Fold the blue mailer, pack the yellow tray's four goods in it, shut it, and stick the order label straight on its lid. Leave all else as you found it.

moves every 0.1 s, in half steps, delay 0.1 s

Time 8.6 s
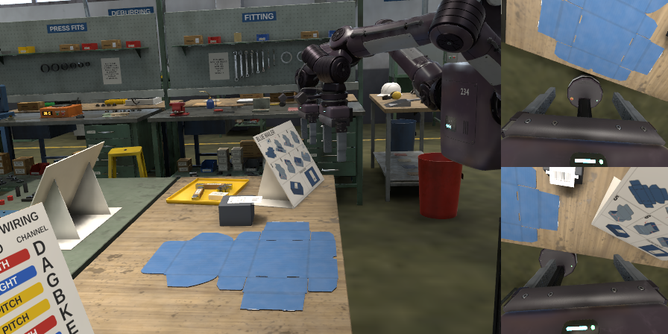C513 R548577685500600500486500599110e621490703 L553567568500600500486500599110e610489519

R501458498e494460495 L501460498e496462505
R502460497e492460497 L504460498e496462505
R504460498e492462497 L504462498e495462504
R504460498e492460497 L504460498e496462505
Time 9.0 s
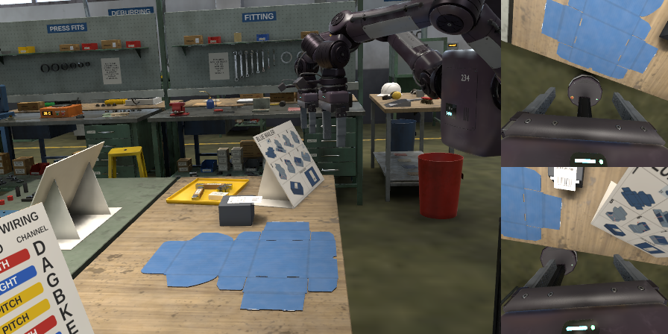C513 R548568685500600500486500599110e620482703 L552558569500600500486500599110e610480519

R504456498e494458495 L504458498e496462505
R504458498e494460495 L504458498e496462505
R504460498e492462497 L502462497e496464505
R503468500e491464498 L502470497e495466504
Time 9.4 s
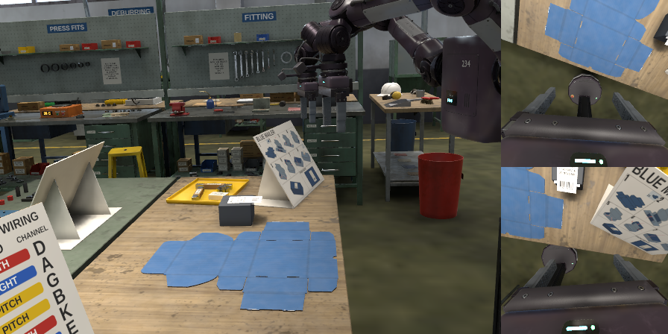C513 R548559685500600500486500599110e621473704 L552549568500600500486500599110e610471519

R503480500e490472497 L504480498e493476502
hold
R502498497
hold
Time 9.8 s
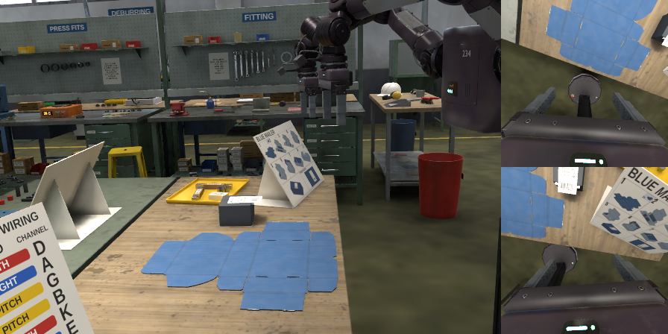C513 R548557685500600500486500599110e620469704 L553547569500600500486500599110e609468519

hold
L504498498
hold
R506498502
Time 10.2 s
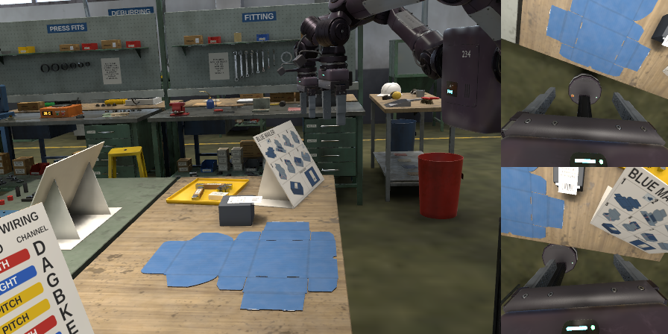C513 R548557685500600500486500599110e620469704 L552546569500600500486500599110e609468519

R507498508502504501500
R510498517500506503500
R514500525499508502500
R516502532499512502500e513502510
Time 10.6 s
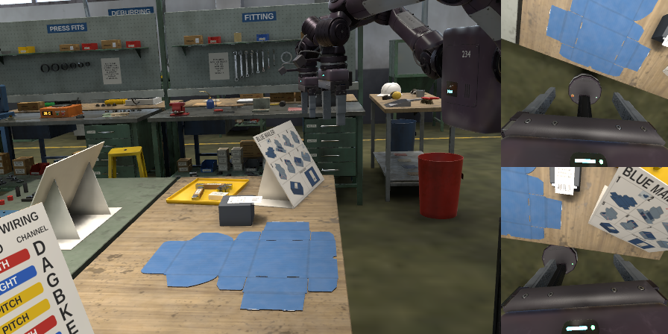C513 R550557689499600500490500600110e623471706 L552547568500600500486500599110e609468519

R518504536500514503500e517502510
R523508540500516503500e521508516
R527512543499516502500e526514519
R530518543498518503500e529518522
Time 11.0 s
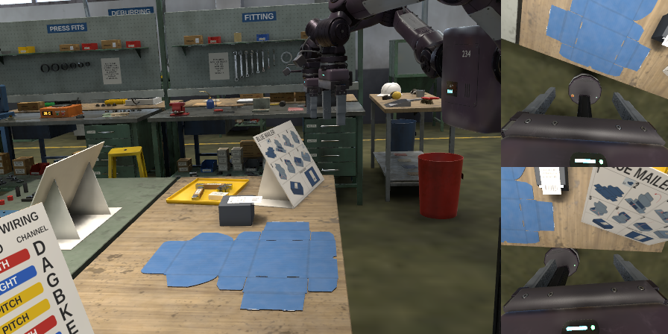C513 R554560698497600499502501600110e629473710 L552547569500600500486500599110e609468519

R534524541496520502500e529522524
R538530536496520502500e528528526
R538538529494518501500
R540546520493518500500
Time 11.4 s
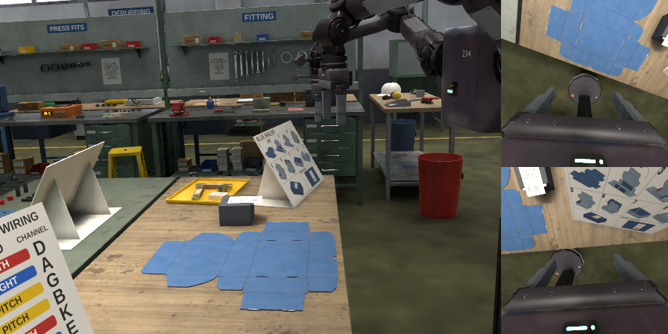C513 R561567707495600495517505598110e637479717 L553546569500600500486500599110e609468519

R541552509491516498500
R538556496490514497500e518550523
R535560484490514497500e512560524
R531564469488510496500e510564523
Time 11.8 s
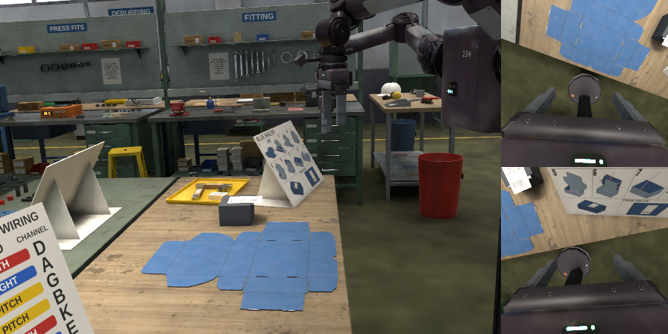C513 R569580707496599488529513595110e643489722 L553546569500600500486500599110e609468519

R527564455488506496500e501566518
R523562442489502494500e489568514
R519558432489500494500e486564512
R515554424491496496500e481562508
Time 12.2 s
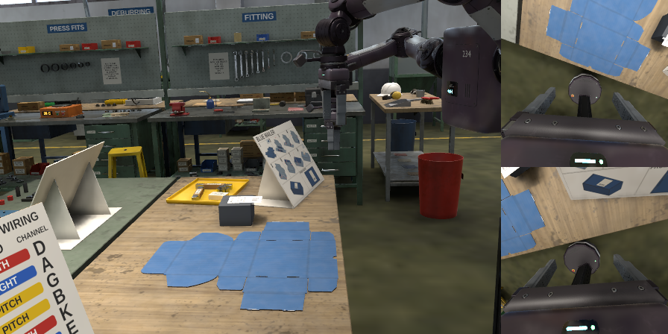C513 R573594695500598479532520593110e643503725 L552546569500600500486500599110e609468519

R513550417492492497500e470560503
R511542416492490497500e464554501
R509534414494488498500e459548494
R510528417498486499500e456544492
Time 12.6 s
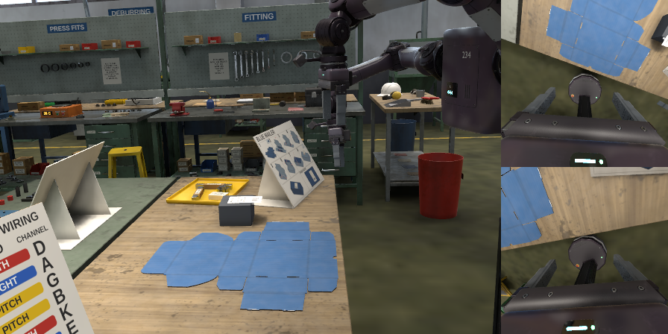C513 R575605676504596474525525594110e636514725 L552546569500600500486500599110e609468519

R509522422500484500500e452532487 Le496498505
R506518429502484501500e450520487
R506512429505482504500e442516481
R509510439508480503500e441510478
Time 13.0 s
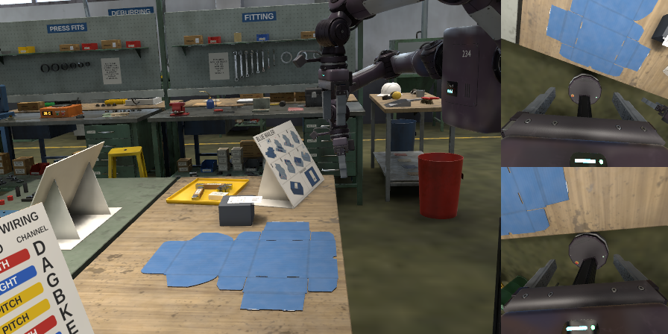C513 R576609661506597476514523596110e626519722 L552546569500600500486500599110e610468519

R508506453510482503500e447498480
R507504465509484504500e451492478
R505502474511484506500e457488480
R506500482511486506500e462486481
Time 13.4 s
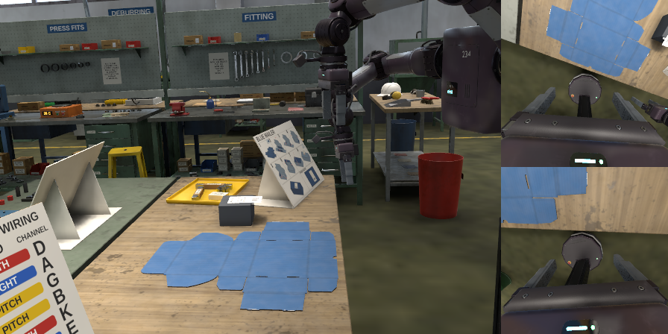C513 R577611652506599484500516599110e616518718 L552546568500600500486500599110e610468519

R501498488511488506500e464486481
R500498493511488506500e466486479
R501498496511490506500e469484481
R500496500511492506500
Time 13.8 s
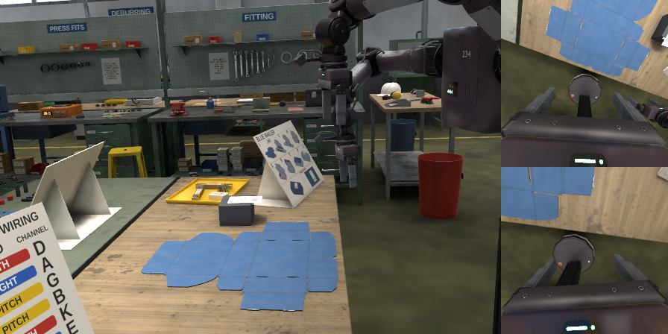C513 R576611651503600493491507599110e609514714 L552546569500600500486500599110e609468519

R500496503509494504500e481484486 Le498502503
R500496503508496503500
R500496503505496504500
R502498501503496502500e492492494
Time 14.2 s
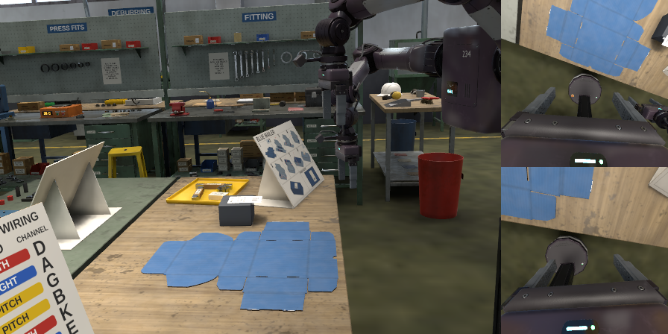C513 R576610652500600499487501599110e607512713 L552546569500600500486500599110e610468519

Re492490494
hold
hold
hold
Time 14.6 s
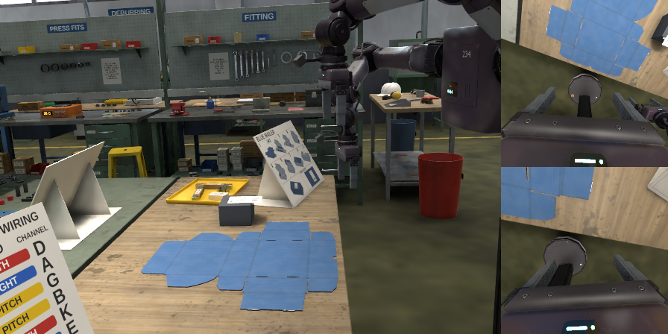C513 R576610652500600500486500599110e606511712 L552546569500600500486500599110e610468519

hold
hold
hold
R504496498
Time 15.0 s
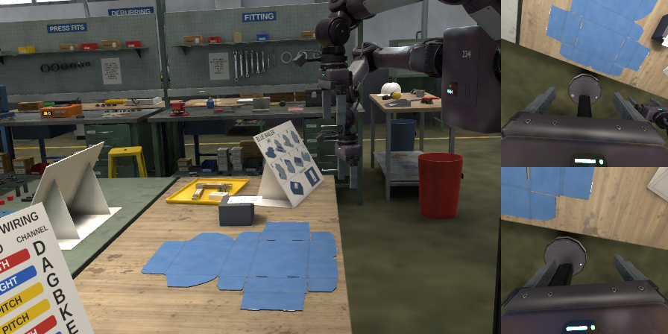C513 R576610652500600500486500599110e606511712 L552546569500600500486500599110e610468519

R505496496
hold
hold
hold
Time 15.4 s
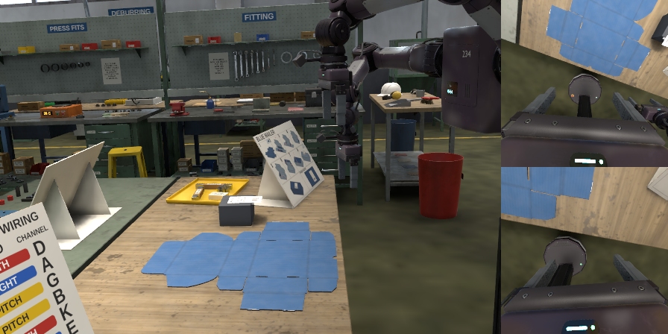C513 R576610652500600500486500599110e606511712 L552546569500600500486500599110e610468519

B504503497
B511508490
B520514481
B529519474
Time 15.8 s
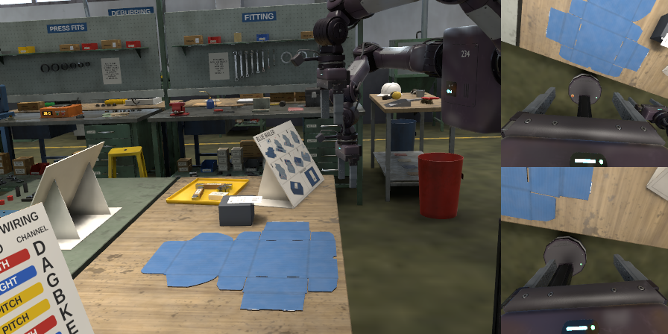C513 R575610652500600499489501599110e605511710 L549546569500600500489500599110e603468517

B536524469
B540527465
B542529462
B543529461
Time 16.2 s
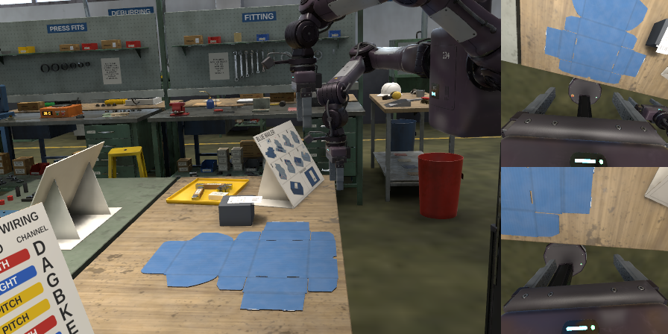C513 R563610647500600500499500600110e602511703 L528547568501600500500500600110e579468512

B541527463
B537524467
B532521472
B524517478
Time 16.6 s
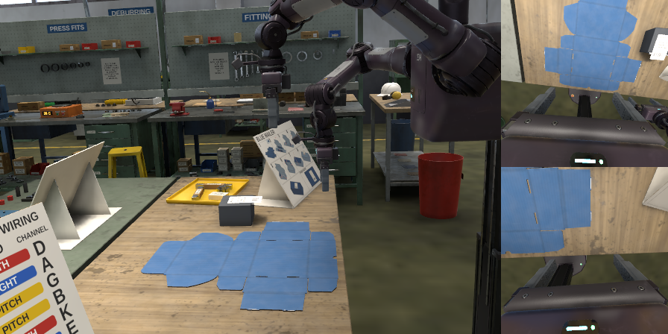C513 R554610646500600500510500600110e599511698 L511547571500600500510500599110e555468509

B515511486
B506504494
hold
hold
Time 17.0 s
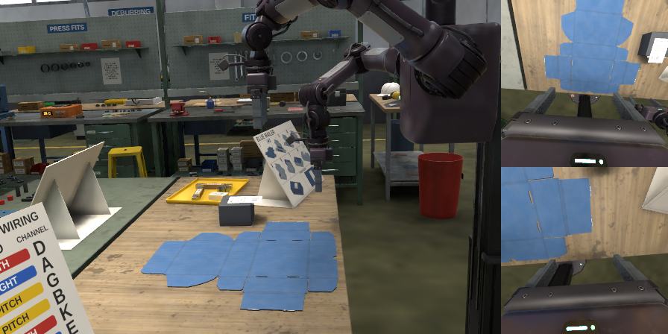C513 R552610646500600500513500599110e598511696 L507546571500600500513500599110e549467509

hold
hold
hold
hold
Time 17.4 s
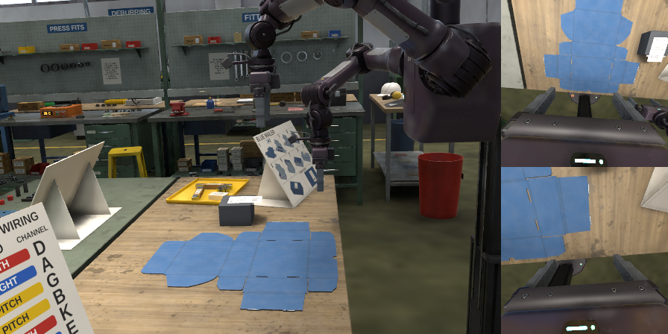C513 R552610646500600500513500599110e597511696 L507546572500600500513500599110e549468509

hold
hold
hold
R502512491500500500460 L517538478500500500460e494510478
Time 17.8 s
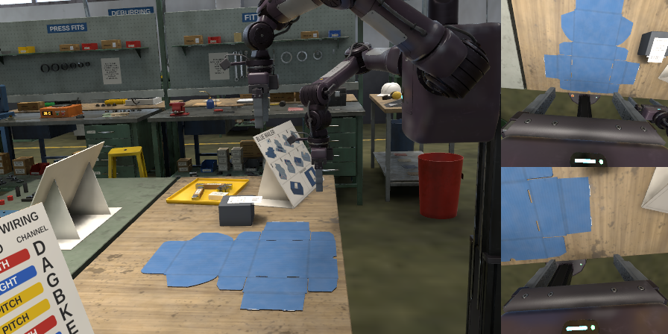C513 R552610646500600500513500599110e598511696 L508546572500600500513500599110e549468509

R499526484500500500460 L527578455500500500460e489526452
R498530479500500500460 L529592444500500500460e485538444
R498528479 L531590446e486538449
R500528483502500501460 L533588450e487538455
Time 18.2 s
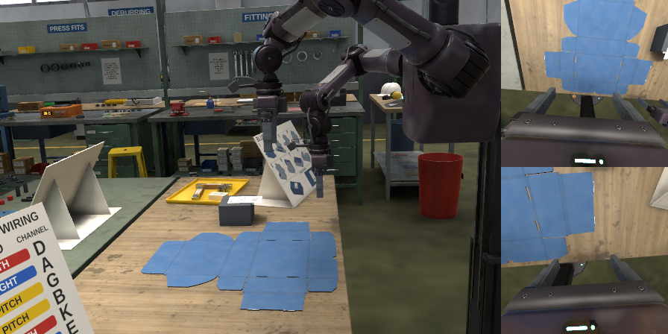C513 R552616642500600500513500599083e593513694 L513565562500600500513500599095e547474497

R504528485500500500460 L535588454500500500460e489540459
R504528485500500500460 L536588452500500500460e489550459
R502530484500500500460 L535588451500500500460e488566453
R500530483500500500460 L533588450502500501460e491572453
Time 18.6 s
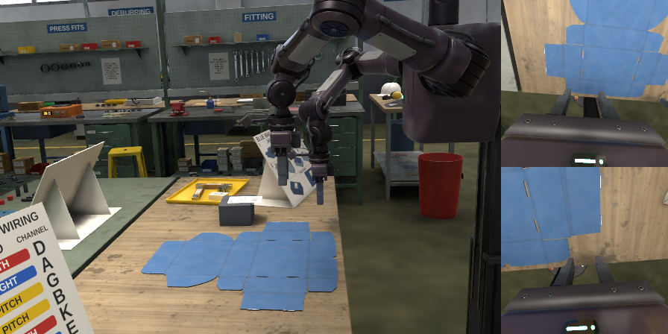C513 R552623639500600500513500599026e588516692 L521586551500600500513500599037e544486487

R499528484 L531590449502500501463e496564459
R499522484 L531590449500500500500e499568462
R502518487 L532588451e503578460
R503518490 L533588453e511586456
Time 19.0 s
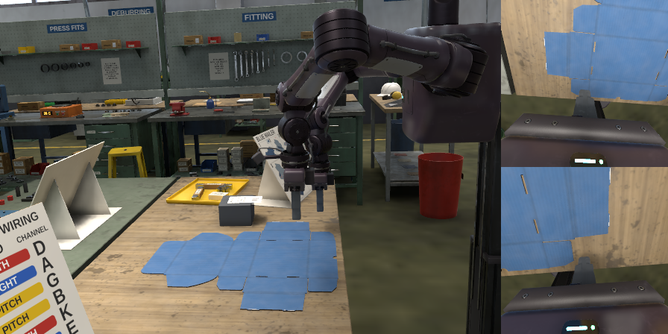C513 R551629636501600500513500599000e584518689 L527606540500600500513500599000e544502477

R502518491 L533588453e518580456
R502516491 L533588453e523572460
R502512491 L531584453e527562465
R502508494 L525568461e520542477
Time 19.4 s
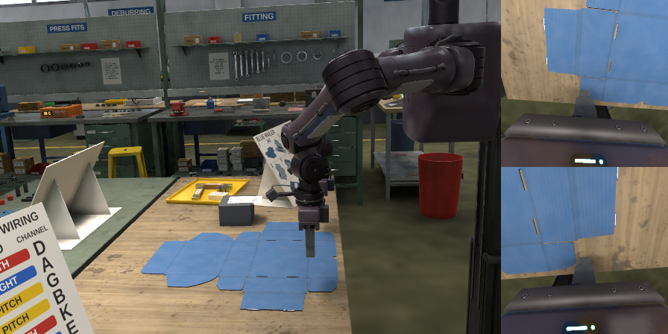C513 R551633634501600500513500599000e581521688 L534626530500600500513500599000e550518468

R501506496 L519548472
R502508497 L515532484
R501508498 L510520490
L505510496
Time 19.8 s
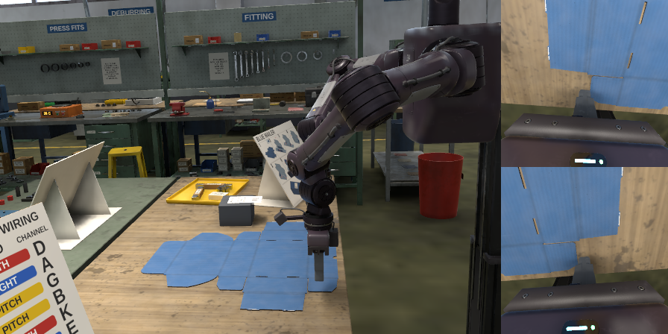C513 R551634634500600500513500599000e580522687 L537634525500600500513500599000e552522466

R503500500
L503498500
hold
hold
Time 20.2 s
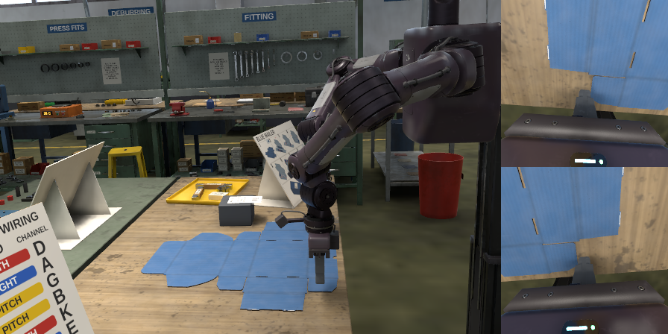C513 R551635634500600500513500599000e580522687 L537635525500600500513500599000e552522466

hold
hold
hold
R502498501 L503498500
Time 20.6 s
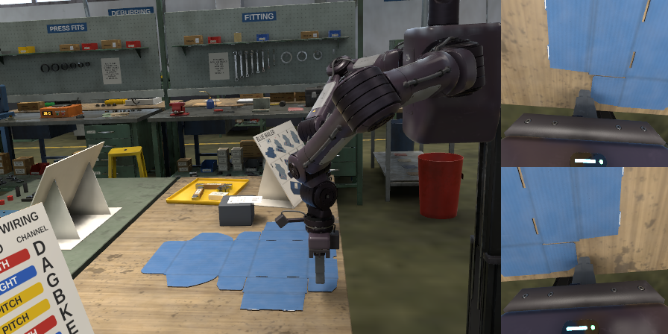C513 R551635634500600500513500599000e580522687 L537635525500600500513500599000e552522466

hold
hold
hold
R500520497 L501518498
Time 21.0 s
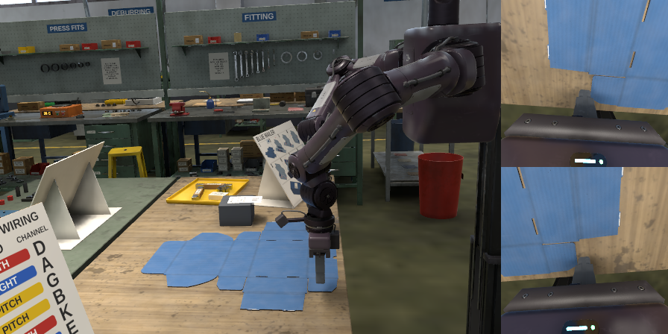C513 R551635634500600500513500599000e580522687 L537635525500600500513500599000e552522466

R498538496 L501538498
R500536497e496530492 L500536500
R498524499e502526497 L500524500
R501516498 L502516501
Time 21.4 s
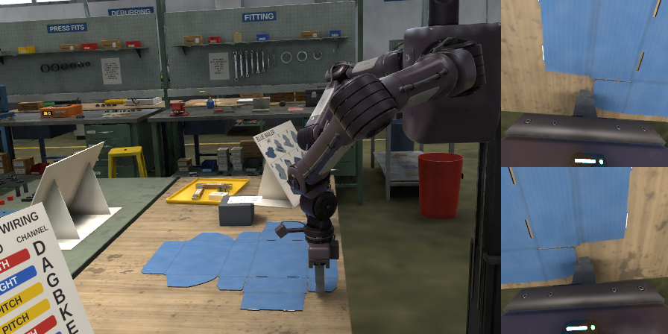C513 R550642633501600500513500599000e580527685 L537642525500600500513500599000e551526468

R501510496 L505512504
R501504488 L504504511e499514504
R500504480 L504502518e498520509
L502502511
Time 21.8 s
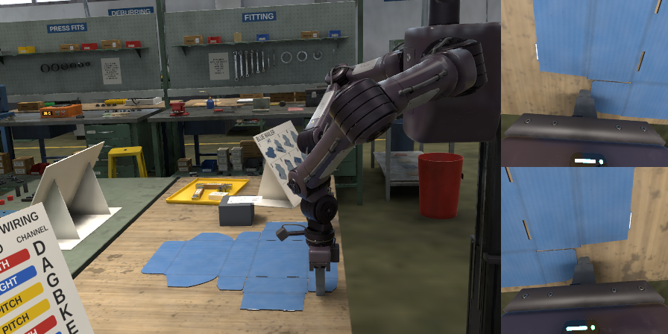C513 R550643632500600501513499599000e578528684 L537643527500600500513500599000e551529469

R501504486
hold
hold
R500496480 L500498497
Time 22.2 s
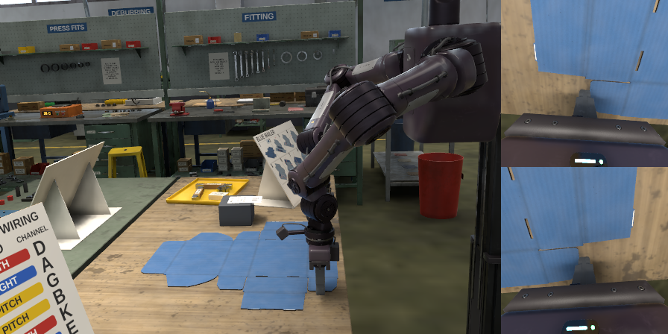C513 R550643632500600502513498599000e578528684 L537643527500600499513501599000e551529469

R500486477 L499494494
R498472479
R499460482
R500454480
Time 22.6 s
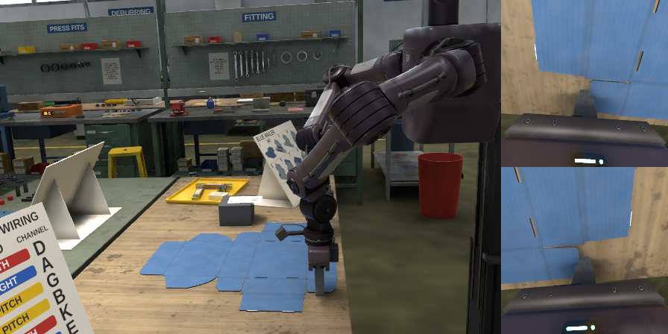C513 R550638629501600501513498599000e577527684 L537643525500600499513501599000e551528468

R500450473 L504496508
R499456459
R497466445
R493482430e456500459
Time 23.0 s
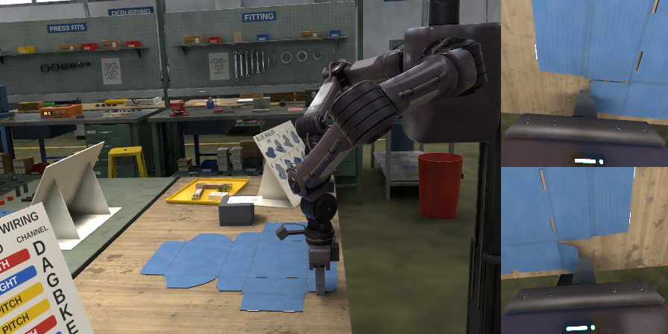C513 R549628622501600501513499599000e574524681 L537643526500600499513501599000e551528468

R492502424499500502500e450510447
R493510432e457516447
R496518442e466522452
R498530453e474528455
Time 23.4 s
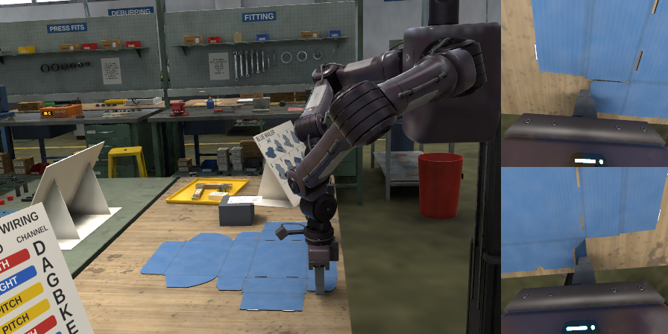C513 R547631607500600501513499599000e564527670 L537643526500600500513500599000e551528468

R499538462e480528460
R499540472e487526468
R500540480e492524477
R502528491
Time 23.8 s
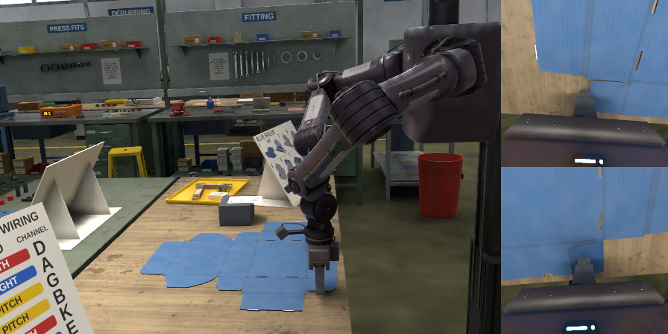C513 R546640600500600501513499599000e561533662 L537643526500600500513500599000e551528468

R501514498
R502510501 L504498505
R502512501 L503500510
L502496511
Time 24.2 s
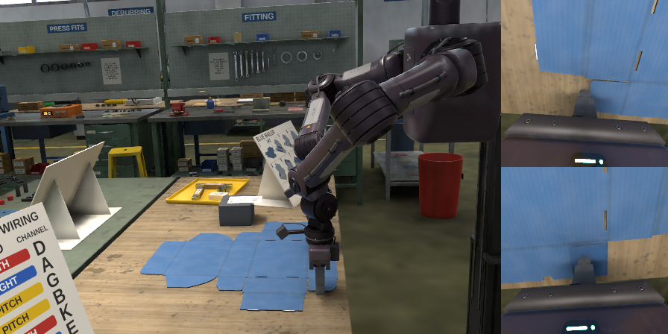C513 R546641600500600501513499599000e561534662 L537643526500600499513501599000e551528469

R502512501 L502488511
L503474512
L502464517
L504456525
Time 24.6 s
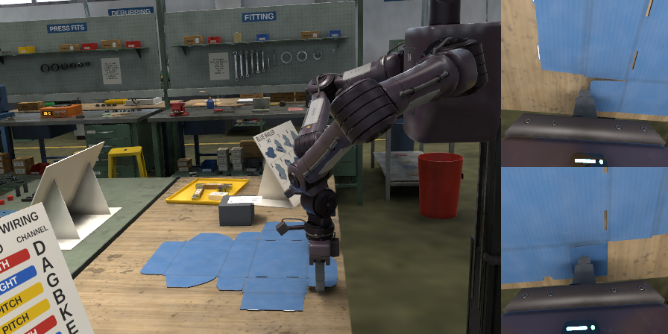C513 R546641600500600501513499599000e561534662 L537638527500600499513501599000e551527468

L505452536
L508456549
L510466560
L510484573e467504550
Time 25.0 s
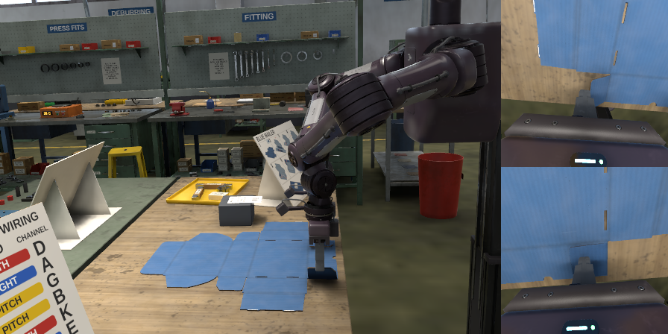C513 R546641600500600501513499599000e561534662 L538628535500600499513501599000e548524472

L509502577e463510562
L508510569
L508518556
L507530548
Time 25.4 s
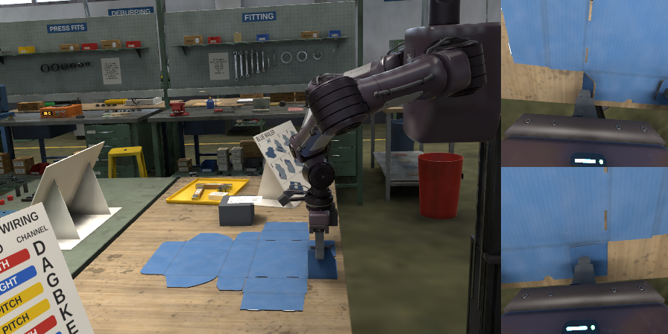C513 R546641600500600500513500599000e561534662 L540630550500600500513500599000e541528485

L507538540
R502506501 L506542529
R502500501 L503540520
R502498501 L503522510
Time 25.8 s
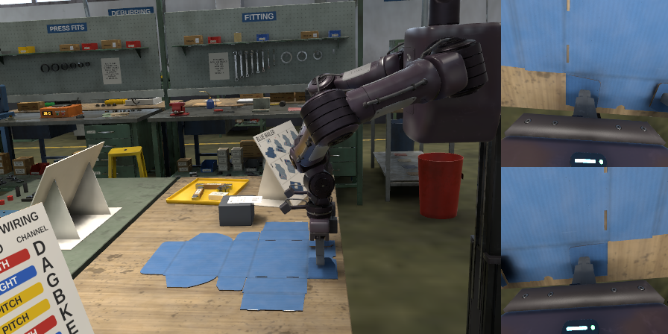C513 R546640600500600500513500599000e561534662 L541639557500600500513500599000e540534493

L502506504
hold
L503498500
R504498505 L502496494
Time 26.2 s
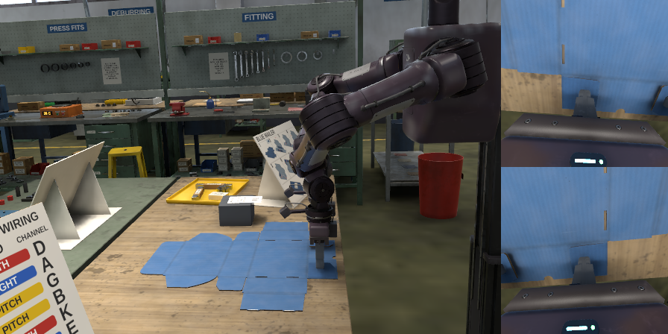C513 R546640600500600500513500599000e561534662 L541640558500600500513500599000e540535493

R504482528 L497482470e502478474
R503466555 L492468444
R502462574 L490464427
R498470579e539464562 L482470421
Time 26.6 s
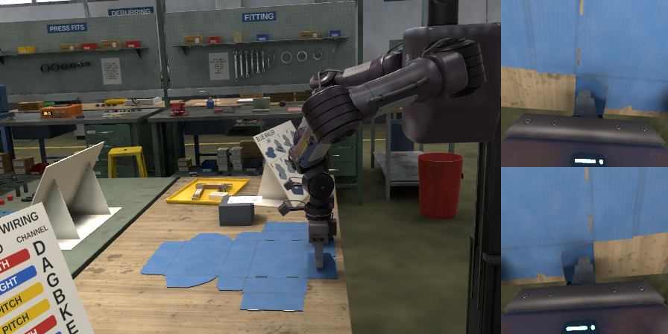C513 R547635610500600500513500599000e566529672 L539635547500600500513500599000e542529483

R468484566e522468537 L453482439
R433496549 L424496465
R416502545 L410504477
R417504543 L408504478e488494519
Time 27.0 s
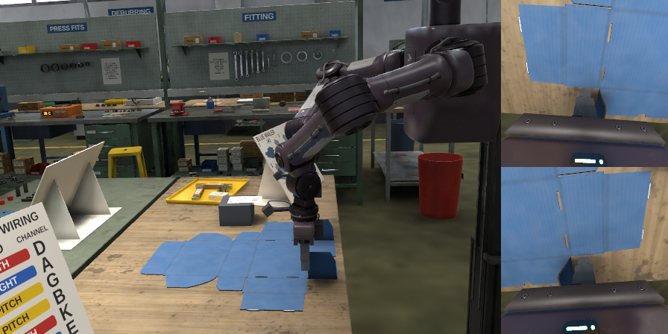C513 R534633623500600500513500599000e569525676 L524633538500600500513500599000e544525477

R420504540 L414502478e487490520
R421502538 L416502479e485494526
R422502537 L414504481e482502537
R419504534 L414504485e481508546
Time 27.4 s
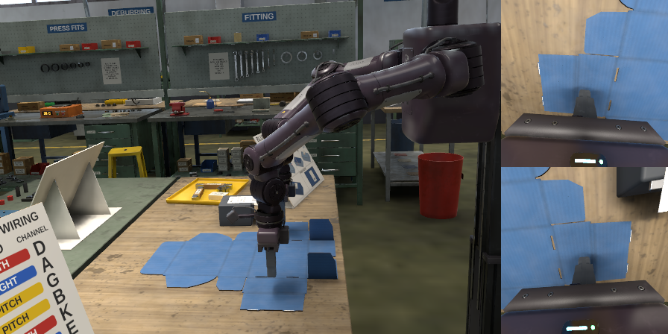C513 R516634632500600500513500599000e565525672 L504634533500600500513500599000e541524483

R416508535 L414506485e481508551
R420510533 L415510486
R440518523 L436518492
R463528512 L462528497499498502500
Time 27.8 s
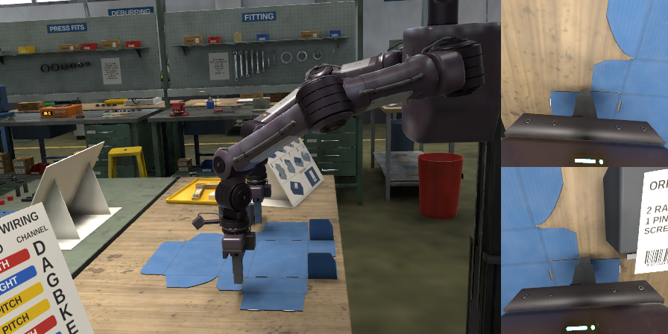C513 R499637639501600500513500599000e559528661 L486637531501600500513500599000e538527494

R485528504 L484526501
R497520498 L498522503
R502514497 L503516502
R504510495500498500500 L505510504
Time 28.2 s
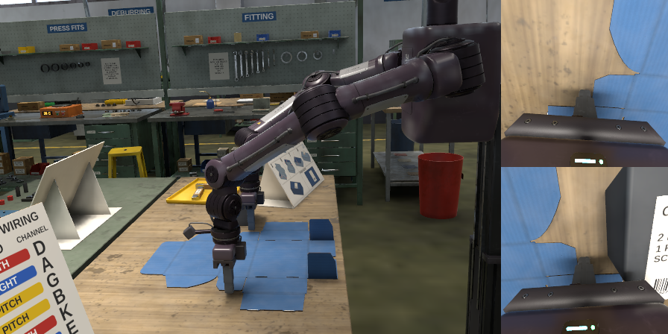C513 R496642639500600500513500599000e557532656 L483643531500600500512500599000e537531499

R502506487 L504504511
R502502481 L504500518
R502502481499500502500 L503500512
hold
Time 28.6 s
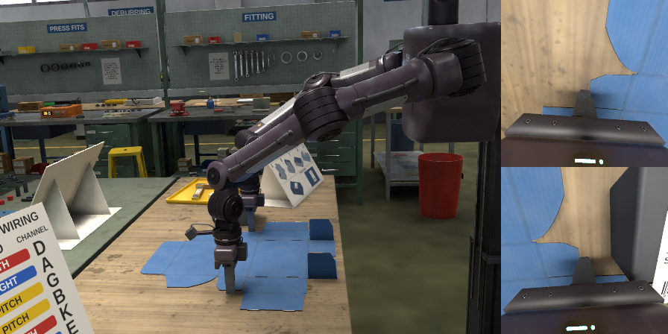C513 R496643638500600501512499599000e557532654 L483643533500600499512501599000e537532501

hold
R502494484 L504496501
R502486481 L502494497
R500472483
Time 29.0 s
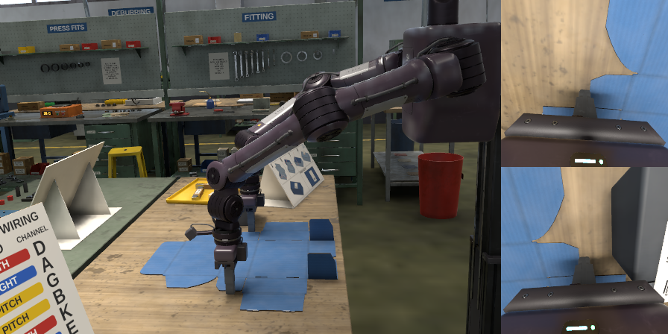C513 R496642637500600501512499599000e557532655 L483643532500600498512502599000e537532500

R502460481 L505494506
R502452477e493472500
R502450471
R500456457
